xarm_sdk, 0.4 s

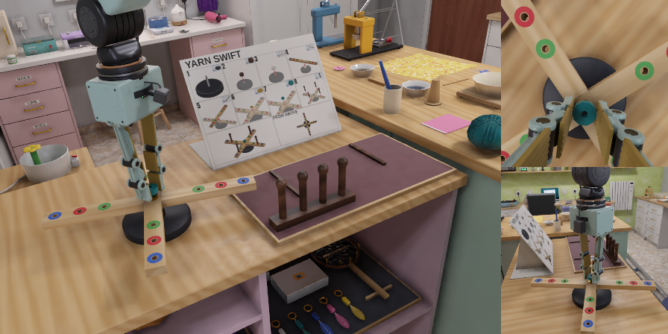R 866 349 101, 0 0 -100, -57 82 0, 31. Camera 69 482 555, 79 -37 -49, -46 -88 -8
arm.set_servo_cartesian([865.9, 348.9, 100.8, -180.0, 0.0, -145.3])
arm.set_gripper_position(151)

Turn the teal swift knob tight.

arm.set_servo_cartesian([865.9, 348.2, 100.5, -180.0, 0.0, -141.8])
arm.set_gripper_position(201)
